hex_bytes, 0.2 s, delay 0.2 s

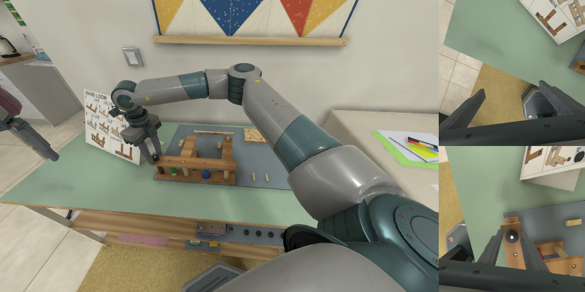R -263 445 406, 0 100 0, 38 0 93, 42. L -568 331 271, 0 100 0, 88 0 47, 128. Base. Head -28 43. Camera 583, 0 69 73, 100 0 0

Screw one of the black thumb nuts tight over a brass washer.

7FE7F77FC80B7F87FBFC7800800800800800800000800800800800800
